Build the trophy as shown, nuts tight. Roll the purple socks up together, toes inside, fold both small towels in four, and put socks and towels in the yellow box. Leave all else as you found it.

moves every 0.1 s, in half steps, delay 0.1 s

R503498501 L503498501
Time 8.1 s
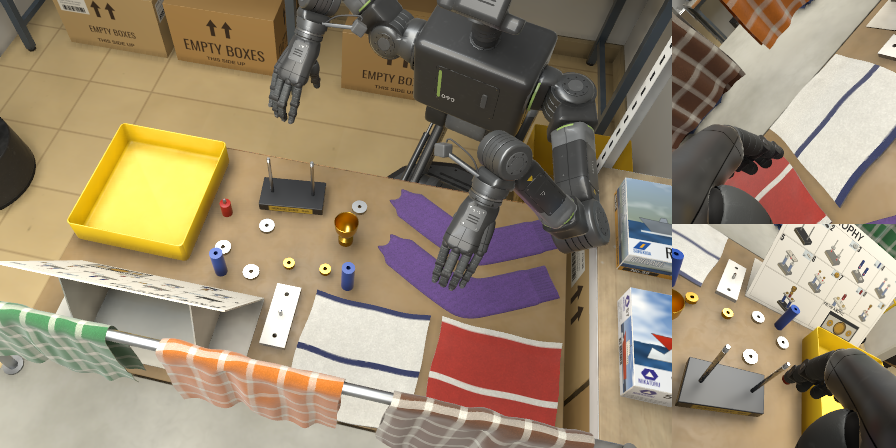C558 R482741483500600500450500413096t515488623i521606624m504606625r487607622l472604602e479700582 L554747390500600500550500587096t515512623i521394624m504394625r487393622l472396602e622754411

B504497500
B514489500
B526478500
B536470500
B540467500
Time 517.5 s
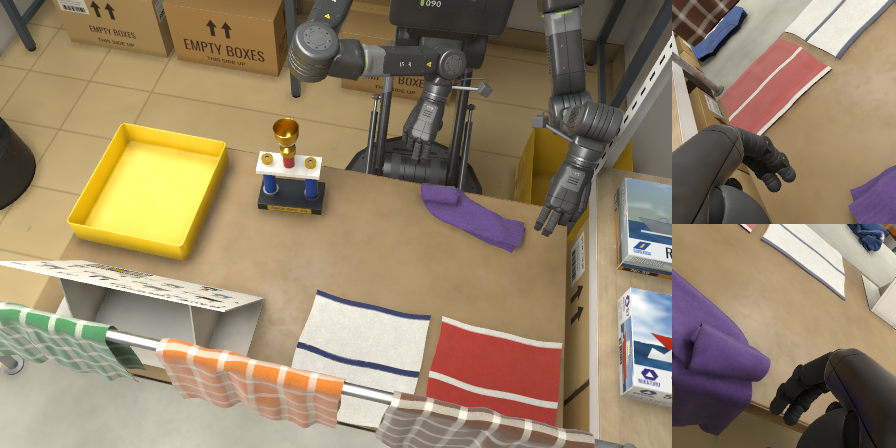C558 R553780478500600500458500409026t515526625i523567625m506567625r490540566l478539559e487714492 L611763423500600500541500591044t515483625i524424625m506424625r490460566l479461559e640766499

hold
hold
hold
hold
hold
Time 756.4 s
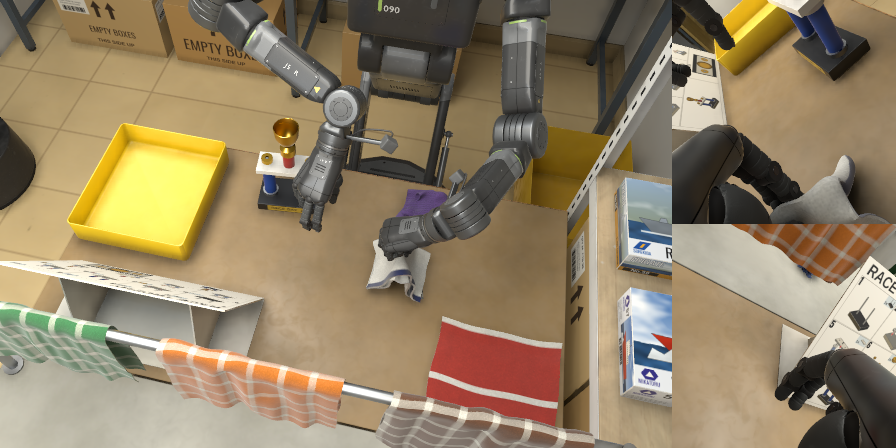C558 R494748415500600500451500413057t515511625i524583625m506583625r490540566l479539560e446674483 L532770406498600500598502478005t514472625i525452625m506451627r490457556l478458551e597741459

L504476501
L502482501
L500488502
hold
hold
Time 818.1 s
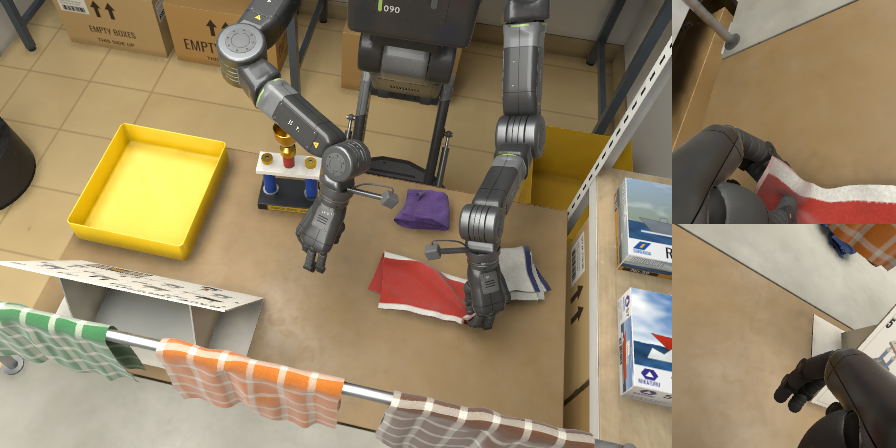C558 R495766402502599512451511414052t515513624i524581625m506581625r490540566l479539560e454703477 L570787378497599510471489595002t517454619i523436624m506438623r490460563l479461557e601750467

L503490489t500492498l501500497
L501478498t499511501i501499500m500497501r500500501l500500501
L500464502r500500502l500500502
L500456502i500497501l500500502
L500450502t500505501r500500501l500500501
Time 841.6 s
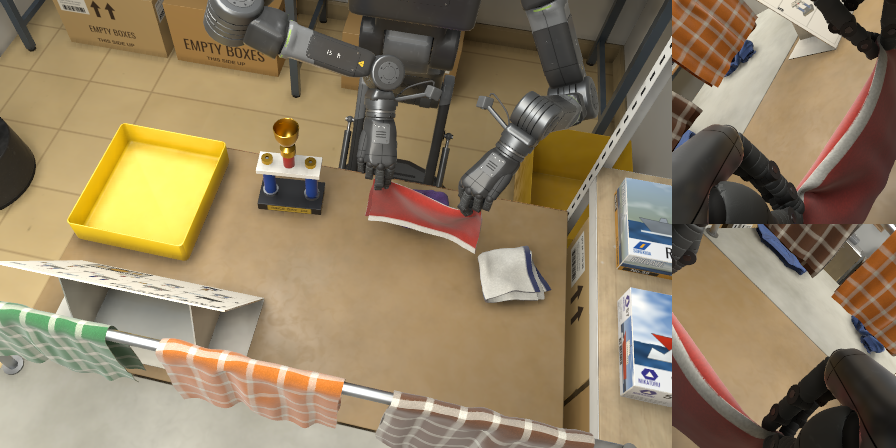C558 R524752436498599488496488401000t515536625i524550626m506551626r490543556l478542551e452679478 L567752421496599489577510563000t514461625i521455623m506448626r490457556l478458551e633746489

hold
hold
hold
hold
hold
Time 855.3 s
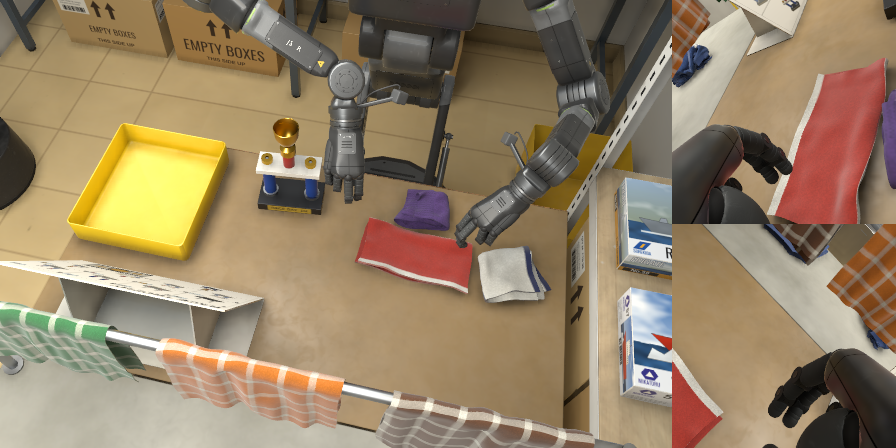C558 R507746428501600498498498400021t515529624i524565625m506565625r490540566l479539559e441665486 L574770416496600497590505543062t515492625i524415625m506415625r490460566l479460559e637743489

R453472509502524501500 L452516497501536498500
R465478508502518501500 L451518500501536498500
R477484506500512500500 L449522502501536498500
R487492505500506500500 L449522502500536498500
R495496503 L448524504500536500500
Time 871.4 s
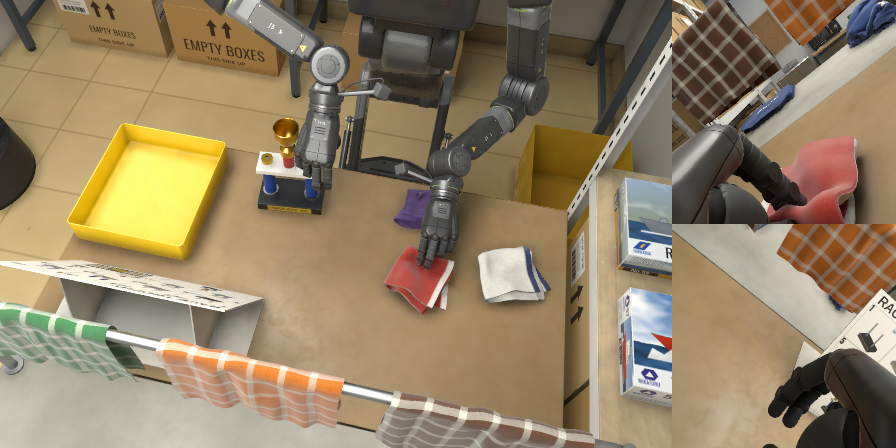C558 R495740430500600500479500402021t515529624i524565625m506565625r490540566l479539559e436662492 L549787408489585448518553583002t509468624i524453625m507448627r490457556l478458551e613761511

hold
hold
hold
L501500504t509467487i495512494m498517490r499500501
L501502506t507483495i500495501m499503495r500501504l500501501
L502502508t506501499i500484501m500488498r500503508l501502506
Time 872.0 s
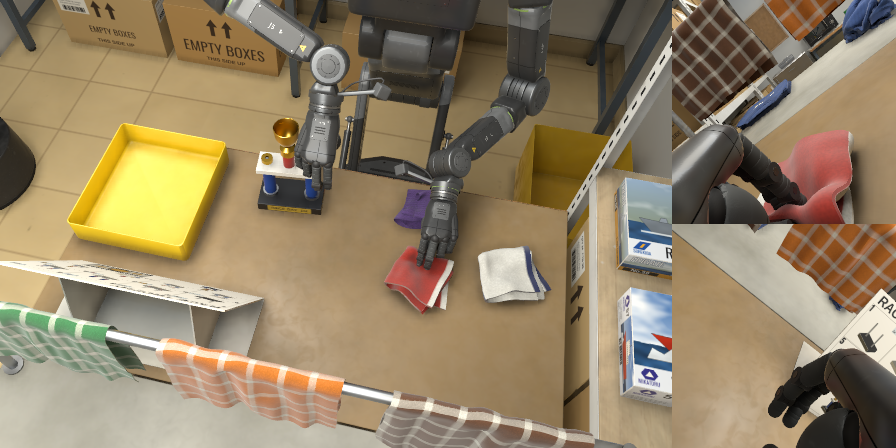C558 R495740430500600500479500402021t515529624i524565625m506565625r490540566l479539559e436662492 L549788409489586450518551584003t509468624i524453625m507448627r490457556l478458551e613761511

L502500510504500499500t506508500i501478501m500483498r500502505l500502505
L502498510t506511501i499483500m500484499l500501503
L502496510504500499500t503509501i498488499m500490500r500500502l500500502
L502496510506500499500t501503500i499497499m500498500
L503494512t499500500i500501500r500500502
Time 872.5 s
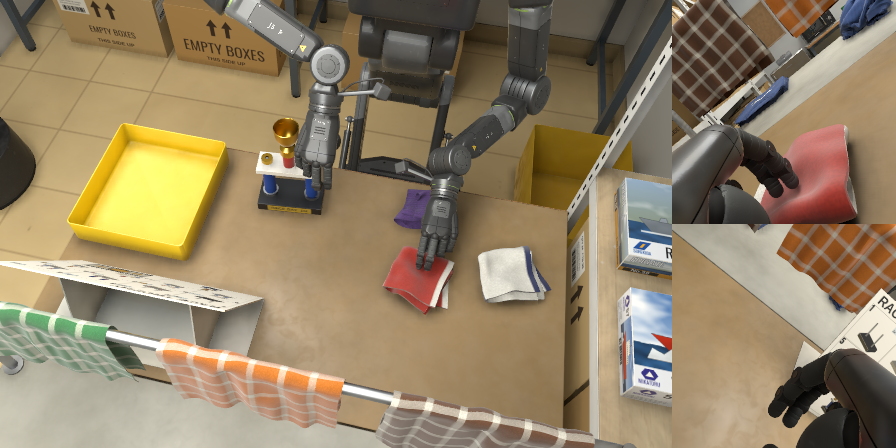C558 R495740430500600500479500402021t515529624i524565625m506565625r490540566l479539559e436662492 L549789411490587452519549585032t516477625i524429626m506428625r490460563l478461556e614761511

L502494510504502499500t499499500r500500502l500500502
L503496512506500499500
L502492510506500499500
L500490510504500499500l501500501
L502482508e512496491
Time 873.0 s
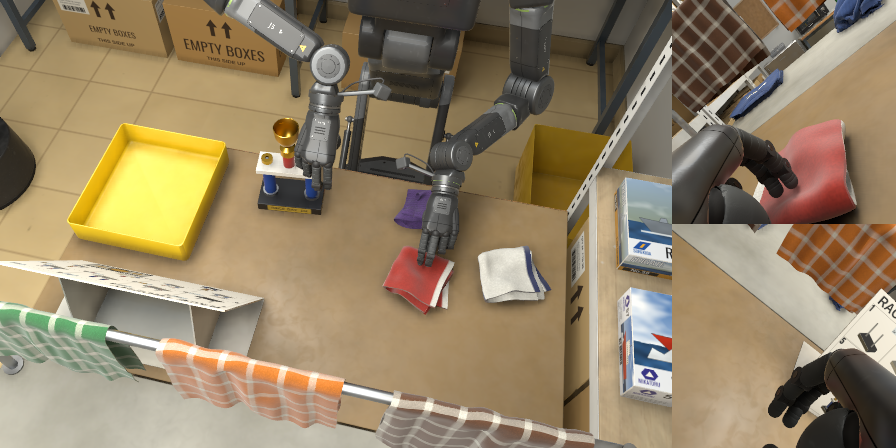C558 R495740430500600500479500402021t515529624i524565625m506565625r490540566l479539559e436662492 L550788413491589456519545587031t515476625i524430626m506429625r490460566l478461559e616761511

L501474504502500500500e511494487
L503458497
L504450491502502500500
L511452470506506499500
L518460448512510497500
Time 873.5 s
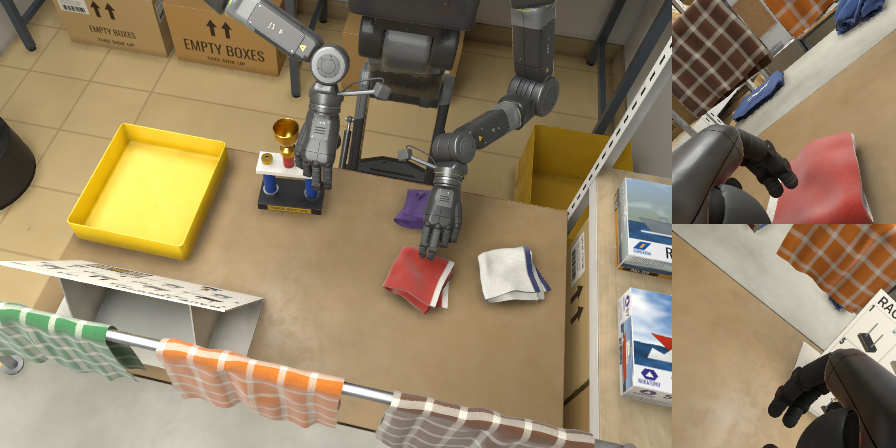C558 R495739430500600500479500402021t515529624i524565625m506565625r490540566l479539559e436662492 L550780413491590458520543588031t515476625i524430626m506429625r490460566l479461560e618759508

L526468428515512494500
L528474421517514494500
L528476421517512494500
L527476425516512496500
L522478437514510497500
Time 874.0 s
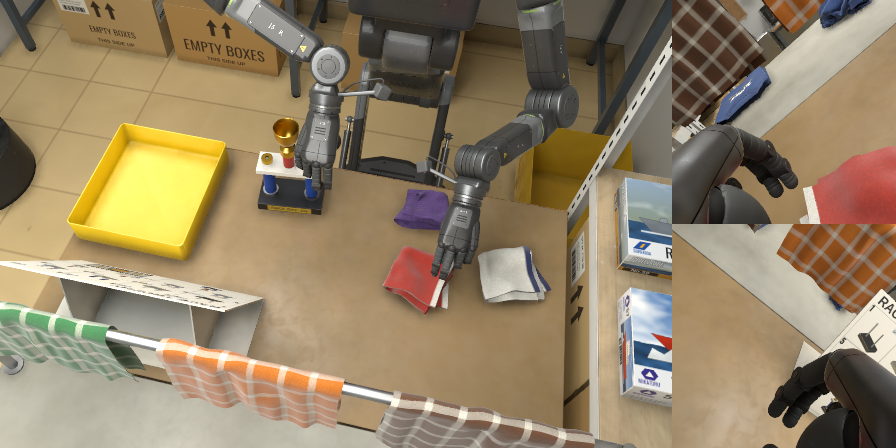C558 R495740430500600500479500402021t515529624i524565625m506565625r490540566l479539559e436662492 L556773397491595470530531590031t515476625i524430626m506430625r490460566l479461560e623750488

L519482450510510498500
L512488466508506498500
L507492480504504499500
L504494491502502500500
hold
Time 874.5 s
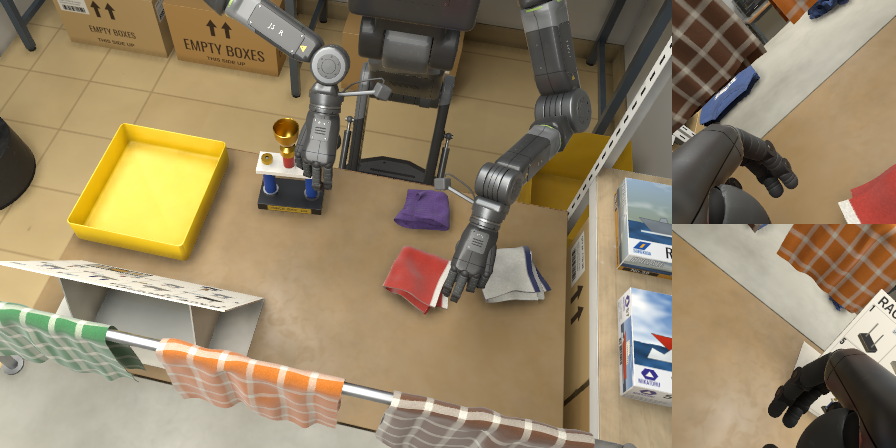C558 R495740430500600500479500402021t515529624i524565625m506565625r490540566l479539559e436662492 L560770385492597479537523590031t515476625i524430626m506429625r490460566l479461560e623742477

hold
hold
L499500502502504500500t500503500i500497500m500498501
L494504501501510498500
L492510500503518497500m500498500
L489514498505524495500
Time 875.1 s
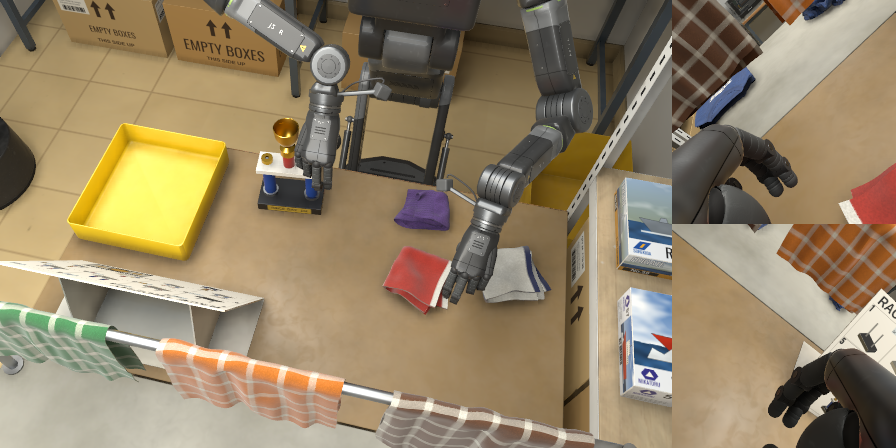C558 R495739430500600500479500402021t515529624i524565625m506565625r490540566l479539559e436662492 L559770385492598480540521589035t515478625i524428626m506428626r490460566l479461560e623741476

L487516499509528494500
L485518499509532494500
L485518499509534494500
L485518497509534494500
L483522498509532494500
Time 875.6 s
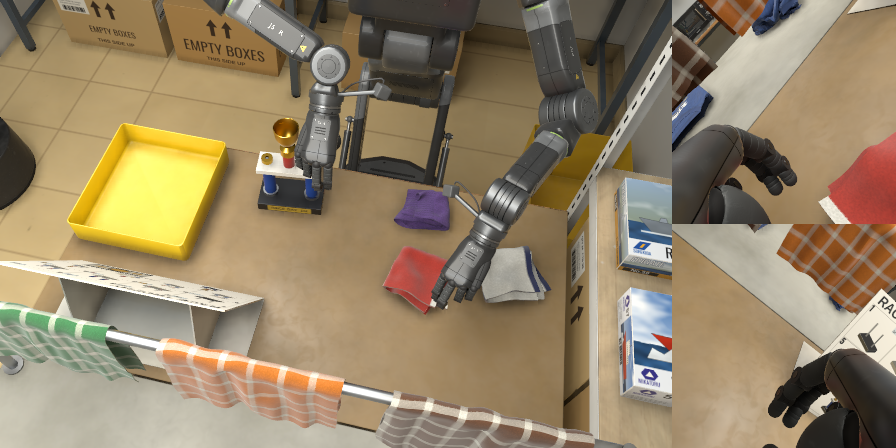C558 R495740430500600500479500402021t515529624i524565625m506565625r490540566l479539559e436662492 L556775385493599489562513577037t515479625i524427626m506427625r490460566l479461560e623736470

L485526499509530494500
L490530500509526494500
L494532501507520494500
L499526502505514495500
L499520502503508495500
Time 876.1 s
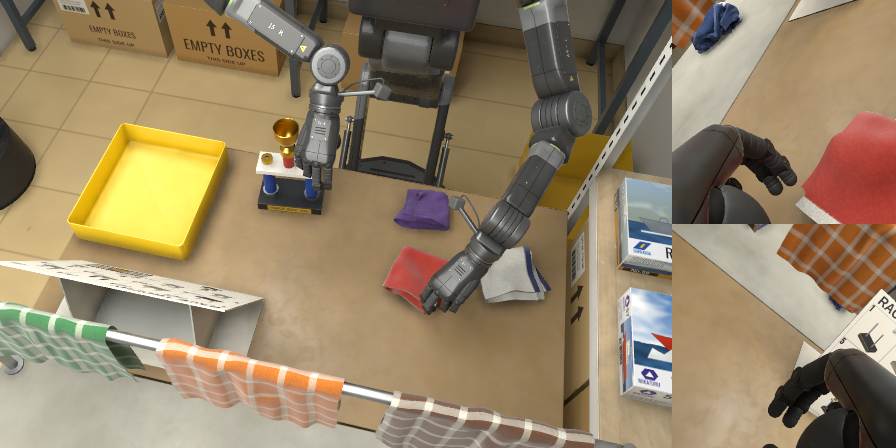C558 R495740430500600500479500402021t515529624i524565625m506565625r490540566l479539559e436662492 L553783384497600497579504561037t515479625i524427626m506427625r490460566l479461560e616732464

hold
hold
hold
L500508502500502500500
L502518501
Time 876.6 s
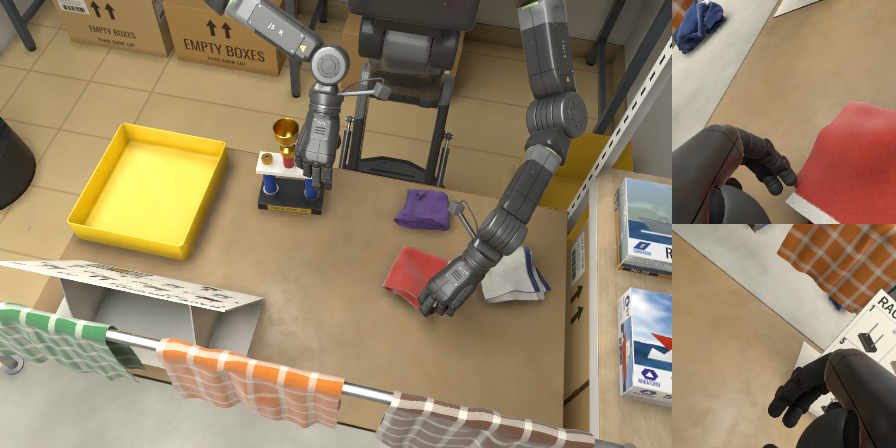C558 R495739430500600500479500402021t515529624i524565625m506565625r490540566l479539559e436662492 L553786384499600499581502558037t515479625i524427626m506427625r490460566l479461560e614732463

L500522502
L500518502
L500514502
L500510502
Li500499500
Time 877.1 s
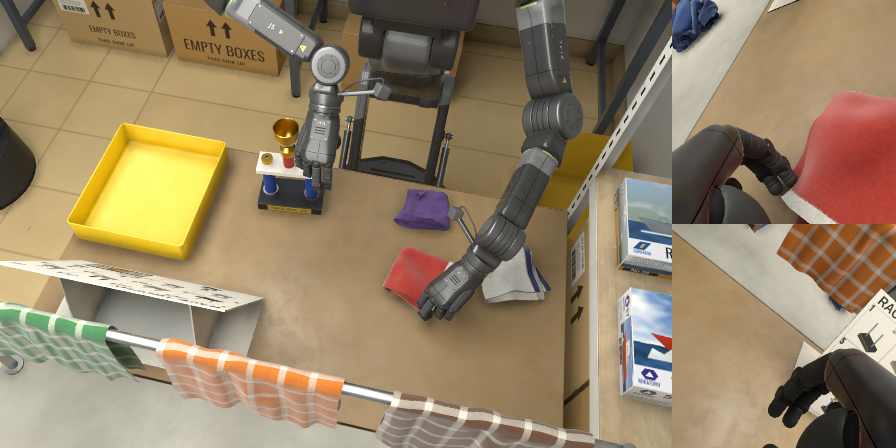C558 R495739430500600500479500402021t515529624i524565625m506565625r490540566l479539559e436662492 L553790384499600499582502557036t515479625i524428625m506427625r490460566l479461560e612733464

hold
hold
L503504503498498500500t500493500i500505500m500505500
L505504503498494500500t500488500i500511500m500511500
L509504504499490502500t501493499i500503500m500503500
L512504505497486503500t502481495i499510498m499509497r500500497l500500498
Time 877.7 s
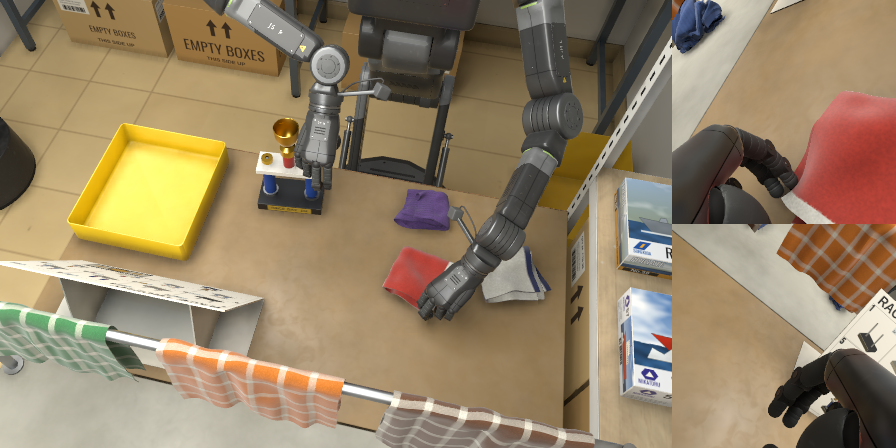C558 R495740430500600500479500402021t515529624i524565625m506565625r490540566l479539559e436662492 L553790384498600498581503559027t515474625i524432626m507432625r490460566l479461560e613733464

L512504507495484505500t503471488i498515495m499514494
L512502507495482505500t503472488i498516495m499515494r500500497l501500497
L510500508494478508500t502483492i498511496r500500497
L512500507491474506500t502488495m500504499r500500497l501500498
L510500506491474506500t501493498i498510498m500501501r500500497l500500498e523518525
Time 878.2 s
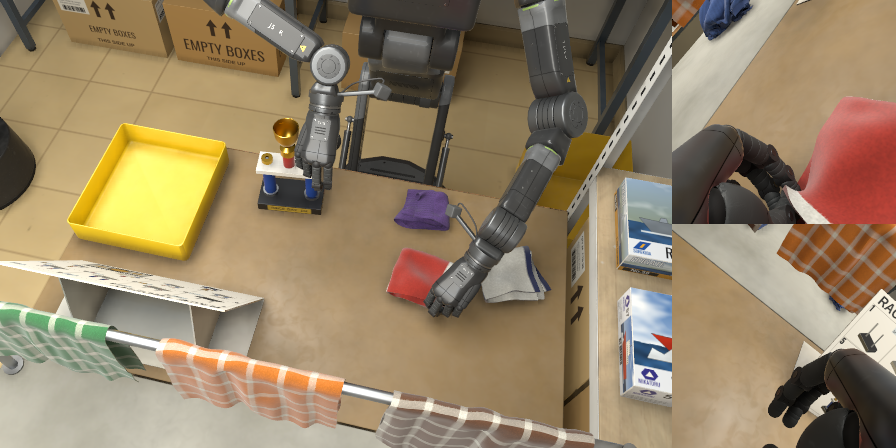C558 R495740430500600500479500402021t515529624i524565625m506565625r490540566l479539559e436662492 L555791385493600493572509569000t516451618i523441623m505448620r490460562l479461557e617737469

L508498506491474506500t501496499i499509498m500500501r500500497l500500498
L507498504493480506500t500500501i499507499m500499502l500500498
L505498505495486505500t500503502i499506499m501498502r500499497l500499498
Lt499505503i499505499m501497502l500499498
L500500502t499506503i500504499m501497502
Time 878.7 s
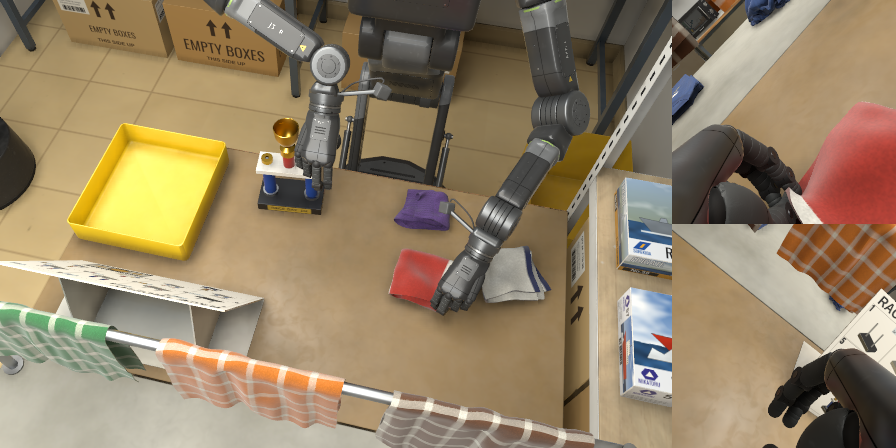C558 R495739430500600500479500402021t515529624i524565625m506565625r490540566l479539559e436662492 L557791385490598486557518580000t516452620i523441625m505447622r490460558l479460553e621741475

Lt499506503i500503499m500497502r499498500l500499499
Lt499505502m500497502r499499501l500500501
Lt500504501r500500503l500500502
Lt500503501r500501504l501501503
Lt500503501i500501500l501501503
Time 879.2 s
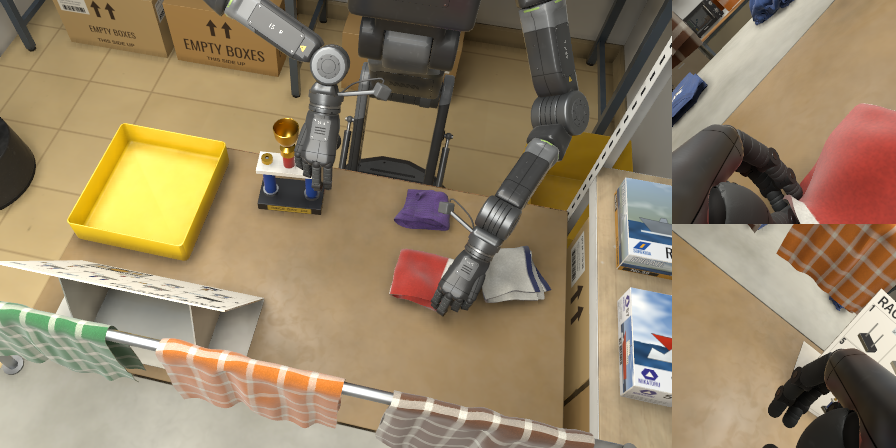C558 R495740430500600500479500402021t515529624i524565625m506565625r490540566l479539559e436662492 L557791385489598485556518581001t515459623i524443625m506444625r490458558l478459553e621742475

Lr500500503l501501503
hold
Lm500499500r500500502l500500502
L500498502505500495500t500503501i500499501m500498501
L500496500516498488500t500508501i500495501m500494501r500500502
L498496500523500484500t500513501i500490500m500489500l500500502
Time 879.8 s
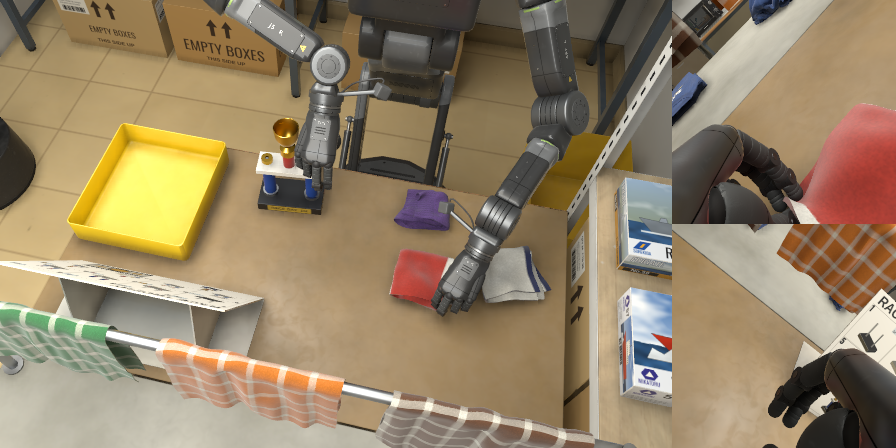C558 R495740430500600500479500402021t515529624i524565625m506565625r490540566l479539559e436662492 L557791385490599486556517581003t515461624i524443625m506443625r490459563l479461558e621741475

L500496500521504485500t500514501i500488500m500489500r500500502
L501496504514510488500t500512500i500489500r500501501
L505494503507512494500t501508500i500491500r500501501
L505496505503512497500t500504500i500494500
L507498504500512500500t500502500i500495500
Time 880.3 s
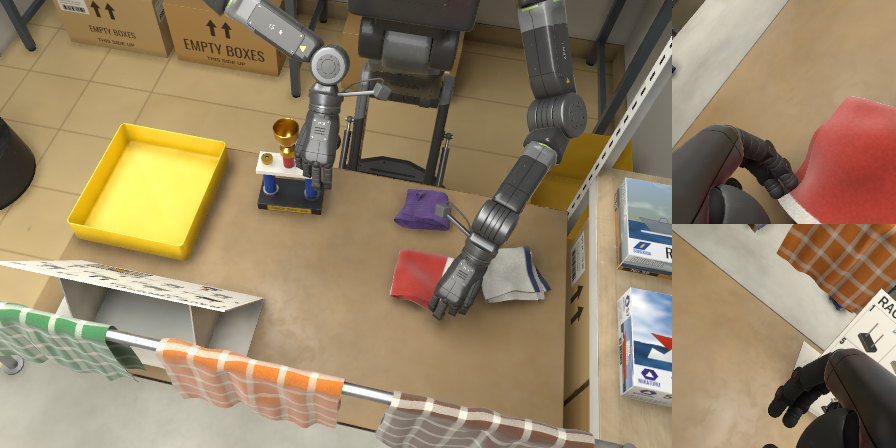C558 R495740430500600500479500402021t515529624i524565625m506565625r490540566l479539559e436662492 L558790386501600500561499579031t515477624i524430625m506430625r490460566l479461560e617737468

L505500505497510503500t500499500
L505502505492506508500i500499500
L503500505486504512500t500496499m500502499
L504502507483502514500t500491499i500503500m500505499r500500498l500500498
L503502505486500512500t501486497i499506499m500507498r500500497
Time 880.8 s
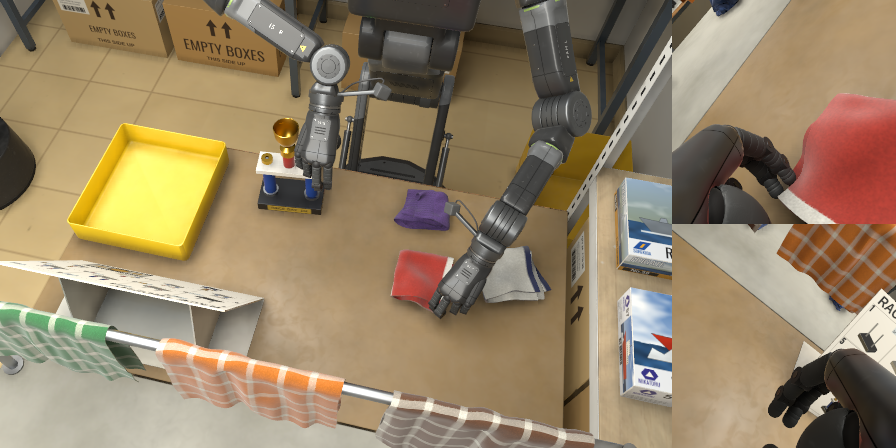C558 R495740430500600500479500402021t515529624i524565625m506565625r490540566l479539559e436662492 L559790386497600496566505575033t515476624i524426625m506430625r490460566l479461560e620738470

L501502504492500508500t501487497i499507499m500506498r500500497l501500497
Lt501494498m500503499r500500497
Lt500501501i500502501m500501501r500500497l501499498
Lt499505502i501500501m500499501r500500497l500500498
L500496502501500498500t499505502m500499501l500500498
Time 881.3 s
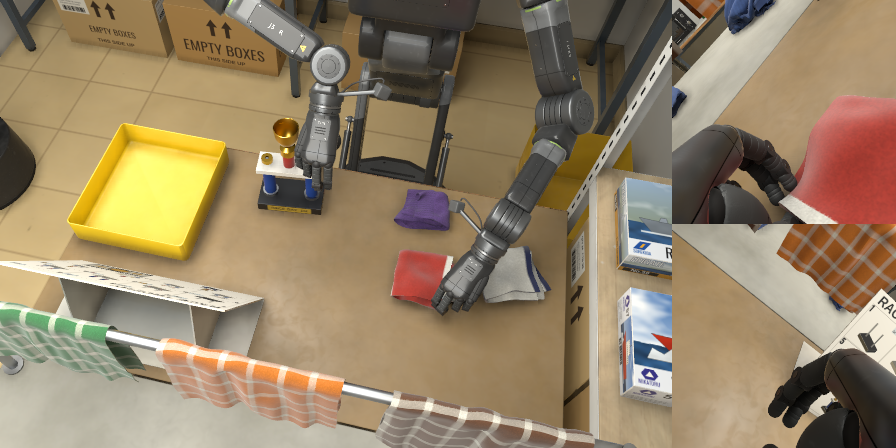C558 R495740430500600500478500402021t515529624i524565625m506565625r490540566l479539559e436662492 L559791387491599489566514574013t516463621i523433624m506438624r490460562l479460556e623740474

L500496502510500491500t499506501i501498500m500497500r500500499l501500500
L500494500519500483500t499509502i500497500m500494501r500500503l500500502
L498492499525502477500t500511501i500496500m500492501r500500504l500501504
L498492499525502475500t500509501r500501503l500501504
L498492499519502483500i500497500r500500502
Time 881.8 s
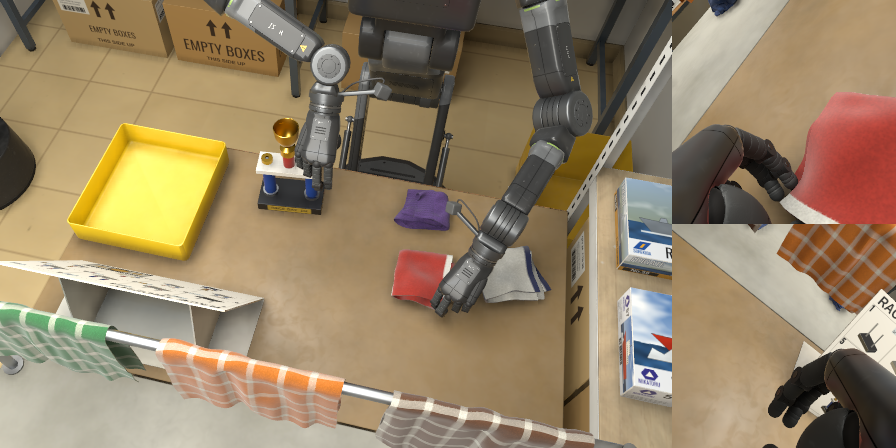C558 R495739430500600500479500402021t515529624i524565625m506565625r490540566l479539559e436662492 L559790387500600500567500574027t515473624i524430625m506431625r490460563l479461557e619736469

L498494500508502492500i500498501r500500502
L503498503495502505500i500498501l500500501
L504502507483502514500r500499501
L506506509478500520500
L506504507480500519500
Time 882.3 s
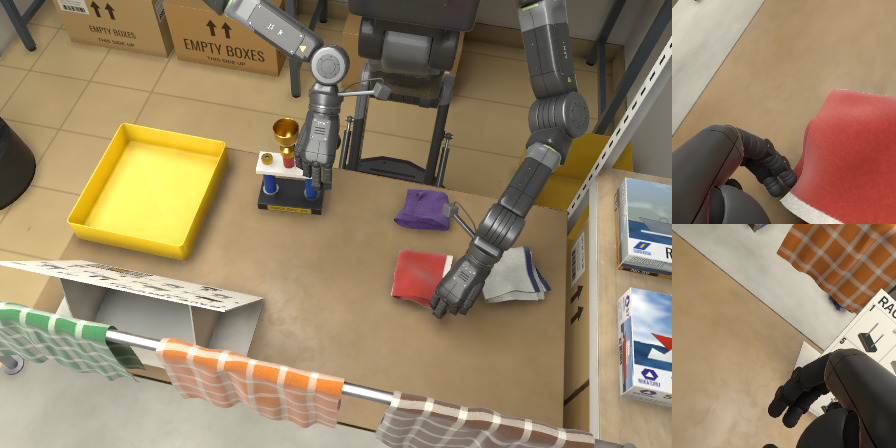C558 R495740430500600500479500402021t515529624i524565625m506565625r490540566l479539559e436662492 L559790387503600503568495573035t515479624i524428626m506428625r490460565l479461560e617735467

L503502503485500514500
L500502502490500509500
hold
Lt500499500
hold
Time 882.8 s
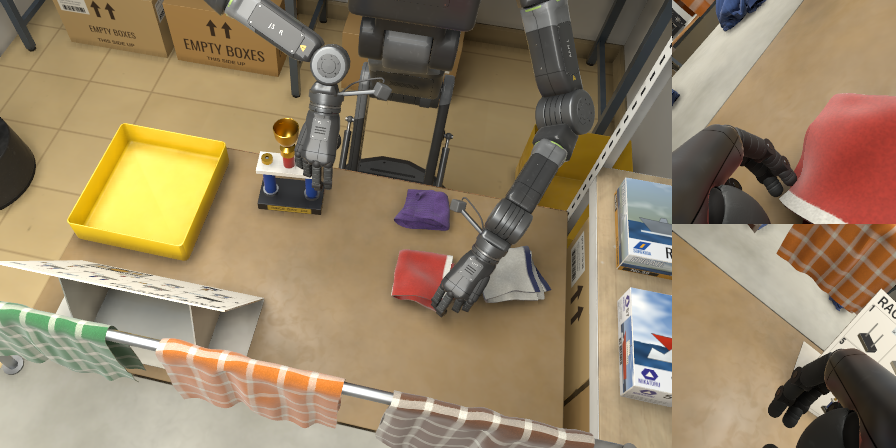C558 R495739430500600500479500402021t515529624i524565625m506565625r490540566l479539559e436662492 L560790387493599492568511573036t515479624i524427626m506428625r490460566l479461560e622739472

Li500501499
hold
L500502500501500498500
L498502500507498494500t500498500
L498500500509498494500
L498500500i500500501
hold
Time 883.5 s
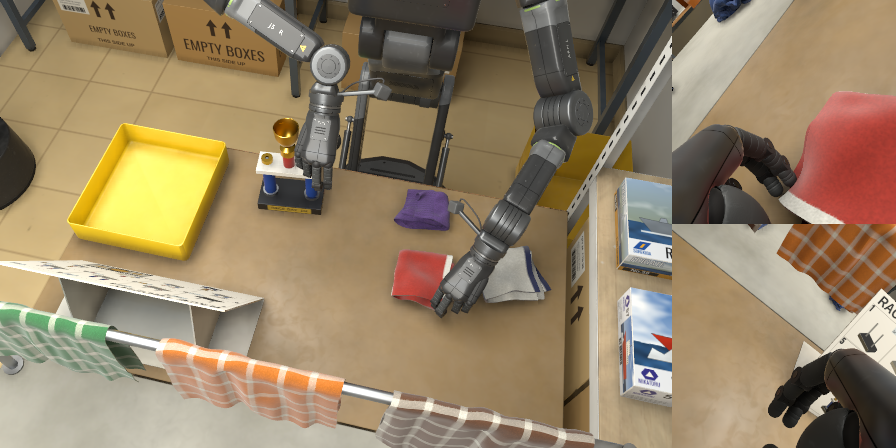C558 R495740430500600500479500402021t515529624i524565625m506565625r490540566l479539559e436662492 L560791387496600496568505574034t515478624i524428625m506428625r490460566l479461560e621738471

hold
hold
L502500501498492500500t500498500i500503500m500502500
L504500501498484500500t500493500i500506500m500508500
L507500502496476501500t500495500m500505500
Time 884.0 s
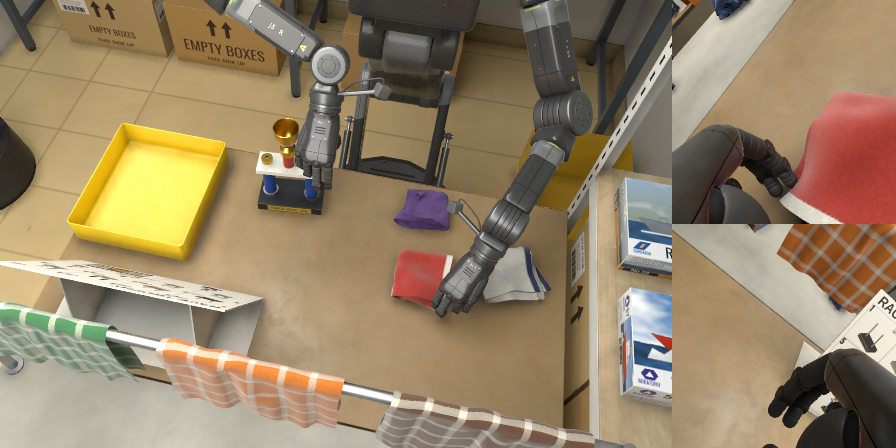C558 R495739430500600500479500402021t515529624i524565625m506565625r490540566l479539559e436662492 L560790387496600496565506576032t515477624i524430626m506430625r490460566l479461560e621738471

L507500502496474501500t500496500i500506500m500505500
L505500503496470501500t500496500i500506500m500505500
L505500503497466503500m500504500
L505500503497462503500t501495499i499504499m500502499
L507500502496462501500t502484495i499510497m500508497r500500498l500499498
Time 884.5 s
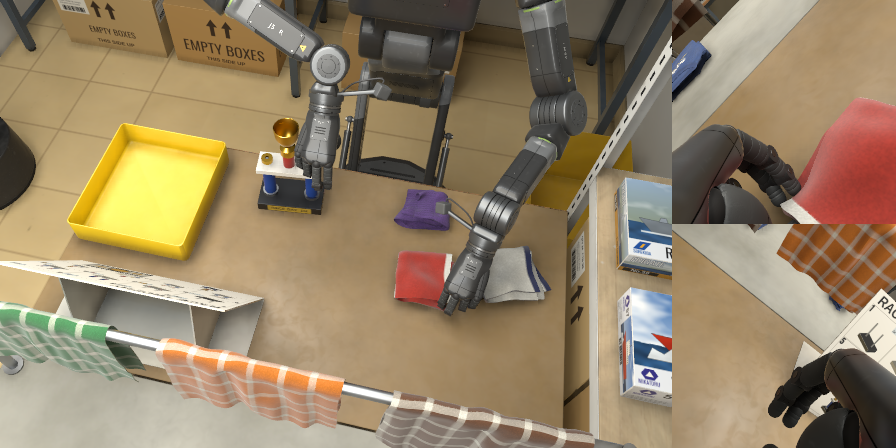C558 R495739430500600500479500402021t515529624i524565625m506565625r490540566l479539559e436662492 L561790387496600492544509589016t514470624i524438626m506438625r490460566l479461560e620742475

L505500503494462499500t503477491i498513495m500511495r500500497l501500497
L505498503494464501500t502484494i499509497m500508497l501500497
L503498503496474501500t501494499i499505499m500502500r500500497l501499497
Lt501499501i499503500m500498502r499500497l501500497
Lt501501501i500503500m500498502l500500498
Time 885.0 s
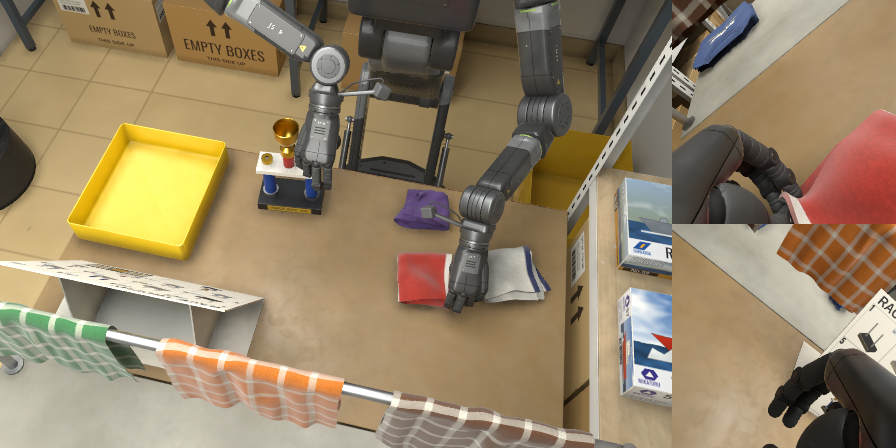C558 R495740430500600500479500402021t515529624i524565625m506565625r490540566l479539559e436662492 L562791387498599488519513597000t515457621i523444624m506447622r491460562l479460556e616747480

L500498500t501502501r500500497l500500498
Lt501503501i500502500m500499501r500499498
Lt500503502m500499501l500499499
Lt500503501r500499501l500499501
Lr500500503l500500502
Lr500500503l500501503
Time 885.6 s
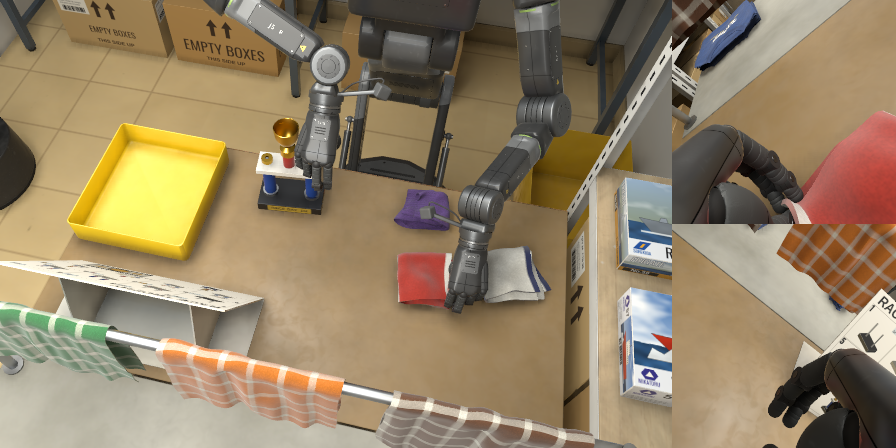C558 R495740430500600500479500402021t515529624i524565625m506565625r490540566l479539559e436662492 L562790387498599488518513597002t515462623i523445625m506444625r490459559l479459554e615747480

L500496502i500499500m500499500l500500502
L500492502t500504501i500496501m500496501r500500502l500500502
L502488501t500507501i500492500m500493500r500500502l501501503
L504486501t500508501i500491500m500493500r500500502
L508486500m500495500r500500502l500500502
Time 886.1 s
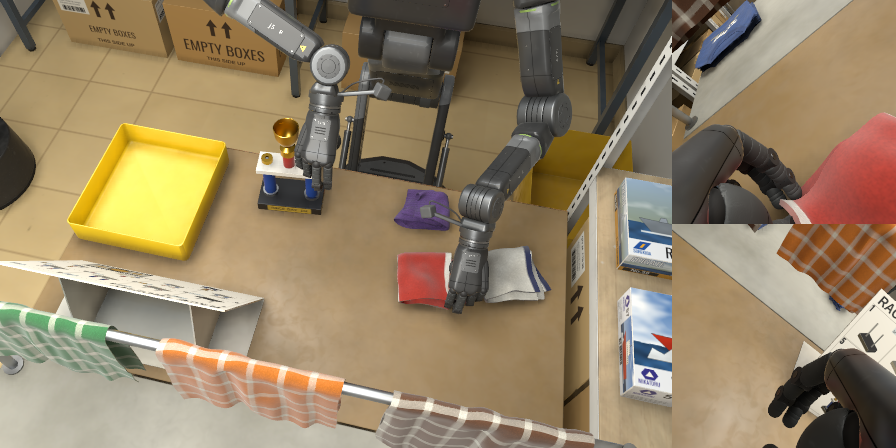C558 R495740430500600500479500402021t515529624i524565625m506565625r490540566l479539559e436662492 L562789387498599488519513597012t515467624i523440625m506439625r490459563l479461558e615747480

L514486499r500500502l500500501
L520484497
L526480496
L524478496498500500500
L518474498496498501500
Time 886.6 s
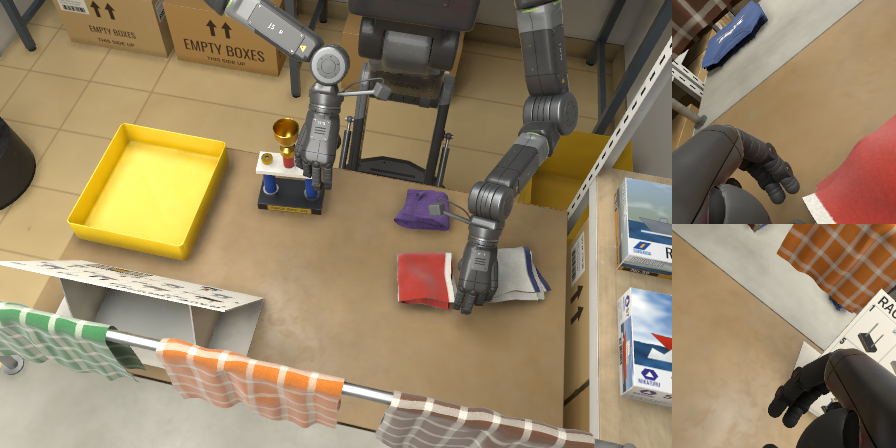C558 R495740430500600500479500402021t515529624i524565625m506565625r490540566l479539559e436662492 L567786386498599487518513597020t515471624i523435625m506436625r490459565l479461560e618746480

L512470499494494501500e513494501
L514464497490490500500
L512460497488488501500
L512460497488490501500
L512462497490492500500
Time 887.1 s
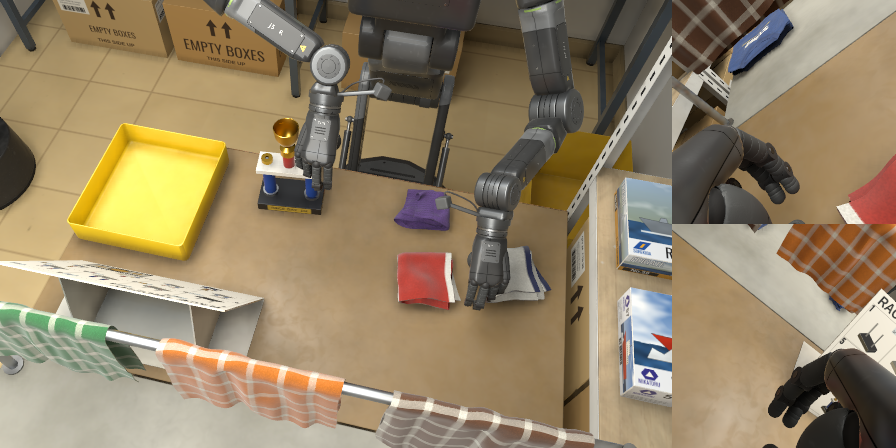C558 R495740430500600500479500402021t515529624i524565625m506565625r490540566l479539559e436662492 L570778384498598480512520597020t515471624i523435625m506436625r490459565l479461560e621745480

L510472498494494499500
L504484501496496501500
hold
L500496502
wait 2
R512500499t500495500i500505500m500505500 L511494502500496500500
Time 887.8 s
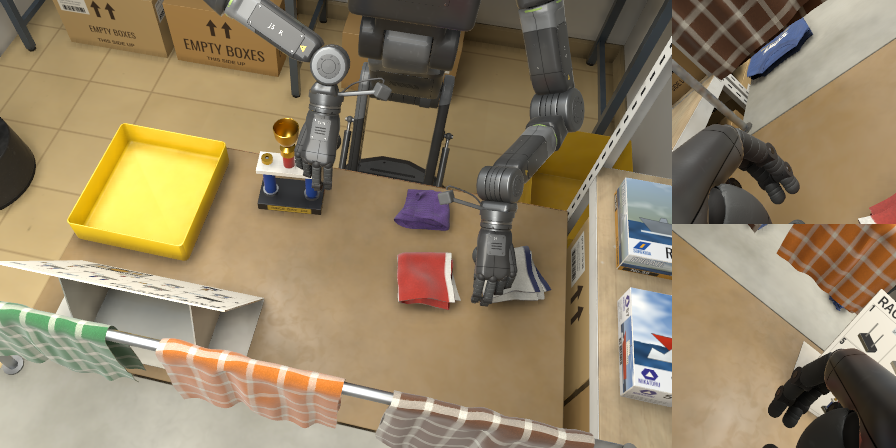C558 R495740430500600500479500402021t515529624i524565625m506565625r490540566l479539559e436662492 L572773384498597476508524597020t515471624i523435625m506436625r490459565l479461560e622746481

R528504495498496500500t500489500i500510500m500511500 L523492501500492500500
R545508489496494501500t500489500i500511500m500511500 L537490499500488500500
R558512486494492501500e543508465 L549488496500484500500
R575516480492490502500e557514455 L559484496500480500500
R589520478490488500500e567516453 L565482497500478500500
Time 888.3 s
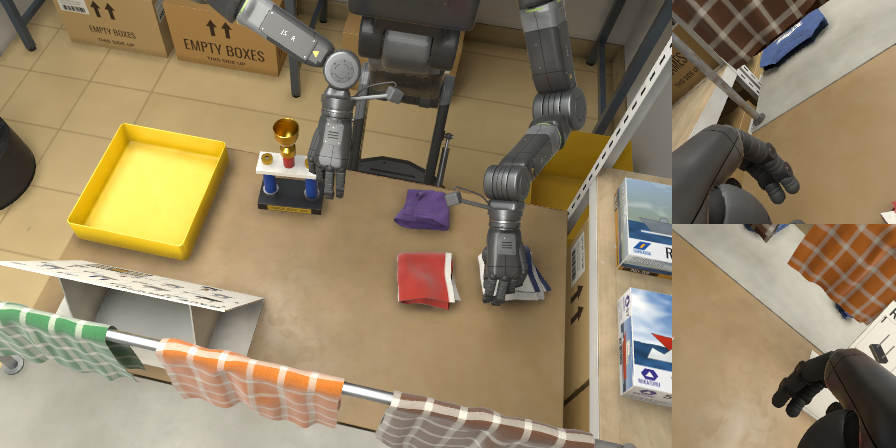C558 R502741428500600498482498402043t515518624i524576625m506576625r490540566l479539559e441663487 L578772383500597476501524597020t515471624i523435625m506436625r490459565l479461560e624746482

R593522475490488500500 L567484498500478500500
R591526476490488500500 L565484497500478498500
R587534477492490500500 L557482497500480498500
R581546478492490500500e570540467 L545484497500484500500
R573556480492488500500e561558473 L531490501500490500500
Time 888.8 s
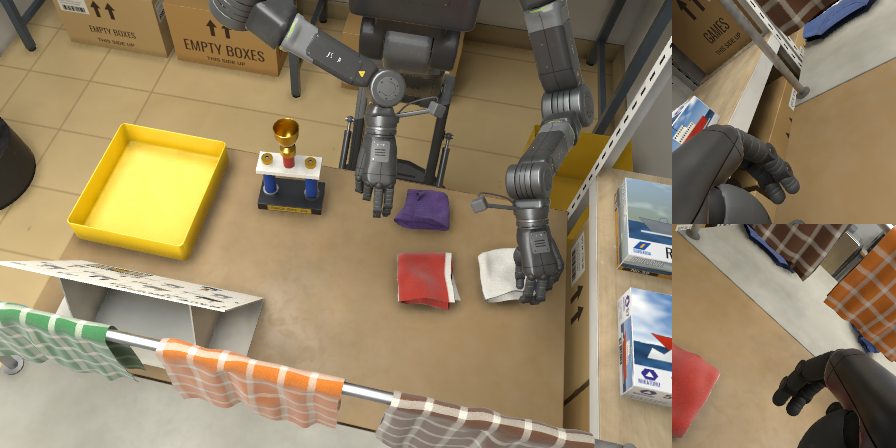C558 R525748421499600490492490401044t515517624i524577625m506577625r490540566l479539559e459670476 L595768382505597476483524595020t515471624i523435625m506436625r490459565l479461560e628745483

R570564481492488500500e554578479 L519492502500494500500e510492500
R566568482494490499500 L509494502
R562568483494490499500
R554572487494492499500
R543570490494494499500e540580503
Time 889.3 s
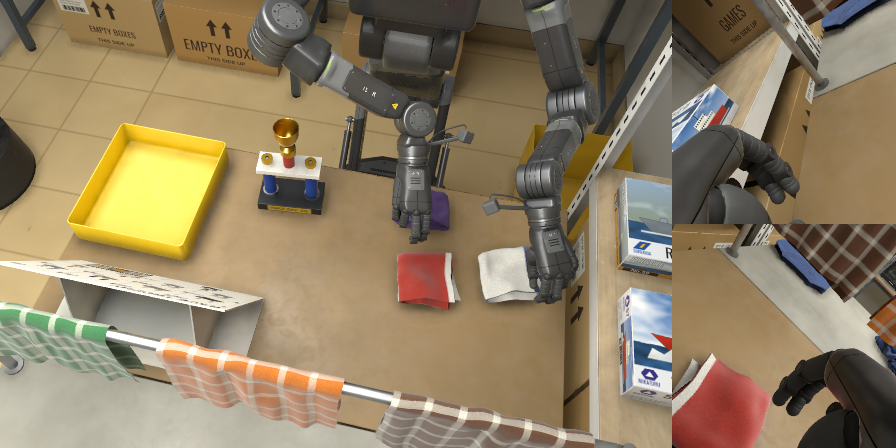C558 R543764415500599485501485401044t515517624i524577625m506577625r490540566l479539559e474686470 L600767381506597476478524594020t515471624i523435625m506436625r490459565l479461560e630743483

R525562494496496499500e521582509
R510552498e506578515
R500536500e499556515
R497524503e498538511
R499512502
